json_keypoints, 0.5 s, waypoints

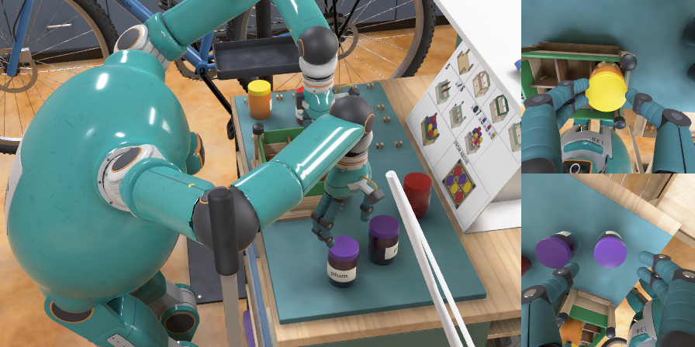R 425 -301 1029, 0 0 -100, -87 -50 0, 76, tips 0 -47 146, 12 46 147, -12 46 146. L 416 -69 1038, 0 1 -100, 1 -100 -1, 45, tips 0 31 145, 12 -31 146, -12 -33 146. Base. Camera 178 -1278 1935, 8 78 -62, 99 -13 -4
{"right": {"points": [425.3, -301.6, 1149.0, 466.8, -277.2, 1029.0, 383.3, -325.2, 1029.0], "thumb": [0.0, -47.2, 145.8], "index": [11.5, 46.2, 146.6], "middle": [-11.5, 46.3, 146.5]}, "left": {"points": [415.9, -70.3, 1158.5, 416.6, -102.0, 1038.2, 416.2, -36.7, 1038.8], "thumb": [0.0, 30.6, 145.0], "index": [11.5, -31.2, 146.3], "middle": [-11.5, -32.5, 146.5]}, "base": [0.0, 0.0, 0.000]}

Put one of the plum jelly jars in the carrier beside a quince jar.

{"right": {"points": [424.0, -303.0, 1107.8, 458.1, -282.9, 987.7, 389.0, -322.5, 987.9], "thumb": [0.0, -38.9, 145.8], "index": [11.5, 36.9, 146.6], "middle": [-11.5, 36.9, 146.5]}, "left": {"points": [416.1, -70.6, 1121.6, 416.6, -94.7, 1001.4, 416.3, -44.3, 1001.8], "thumb": [0.0, 0.8, 133.6], "index": [11.5, -6.4, 139.3], "middle": [-11.5, -6.7, 138.6]}, "base": [-0.1, 0.2, 0.000]}
